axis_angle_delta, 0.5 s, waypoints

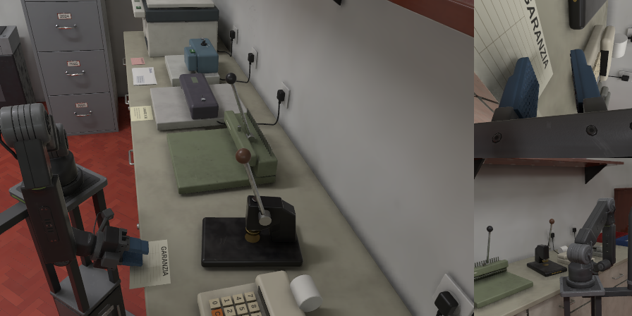R 319 -30 46, 67 62 -41, 30 28 91, 34. Camera 838 -513 819, -39 73 -57, 86 50 5

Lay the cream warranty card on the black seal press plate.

position: -4.7 -3.4 -2.0; rotation: 0.68 -0.73 -0.03 17.2
